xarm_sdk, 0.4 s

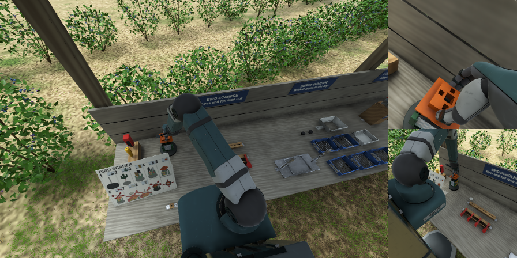R 616 264 207, -2 22 -97, 99 11 0, 53, tips 16 13 124, 21 80 125, 4 80 125. Base. Camera 14 161 1051, 59 -11 -80, -17 -98 0
arm.set_servo_cartesian([616.3, 264.3, 207.4, 180.0, -12.9, 96.5])
arm.set_gripper_position(465)
arm.move_thumb(15.5, 12.7, 124.5)
arm.move_index(21.0, 80.2, 125.1)
arm.move_middle(3.9, 80.3, 125.4)
base.move(0.0, 0.0, 0.0)

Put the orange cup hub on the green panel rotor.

arm.set_servo_cartesian([620.5, 269.8, 200.1, 180.3, -12.9, 96.3])
arm.set_gripper_position(337)
arm.move_thumb(16.3, 33.6, 121.4)
arm.move_index(20.8, 67.9, 123.4)
arm.move_middle(4.1, 71.0, 123.7)
